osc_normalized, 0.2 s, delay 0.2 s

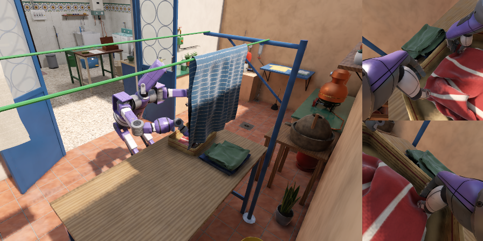R 682 16 32, 17 6 -98, 92 33 19, 0, tips 17 44 122, 21 60 126, 4 59 126, -12 56 122. L 614 180 117, 5 -1 -100, -98 19 -5, 35, tips 15 -22 124, 21 -72 126, 4 -72 126, -13 -72 122. Base. Camera 1448 -1046 995, -56 66 -50, 75 66 4

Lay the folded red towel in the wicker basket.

[-0.004, -0.002, 0.002, 0.000, 0.000, 0.000, 0.64, 0.004, -0.016, 0.000, 0.000, 0.014, 0.002, 0.000, 0.007, 0.000, 0.000, 0.018, 0.000, 0.000, 0.000, 0.000, 0.000, 0.000, 0.000, 0.28, 0.000, 0.000, 0.000, 0.000, 0.000, 0.000, 0.000, 0.000, 0.000, 0.000, 0.000, 0.000, 0.000, 0.000, 0.000]
